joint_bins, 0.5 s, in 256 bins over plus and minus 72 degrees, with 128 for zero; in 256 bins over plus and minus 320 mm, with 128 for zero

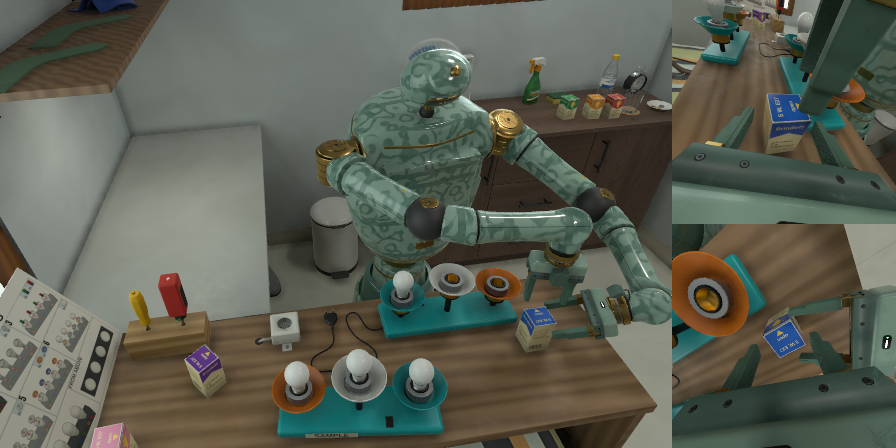R joints 100 -15 -89 55 -127 110 63, 501 130 148, 1 -1 -100, 47 89 0, 69. L joints 75 31 -75 50 -78 114 -143, 529 148 93, -41 -83 -37, -89 45 -1, 81. Torso joints 277. Base. Camera 1064 -539 949, -76 22 -61, 31 95 -3

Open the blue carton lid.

128 128 128 128 128 128 128 161 123 126 129 129 129 121 130 187 128 128 128 128
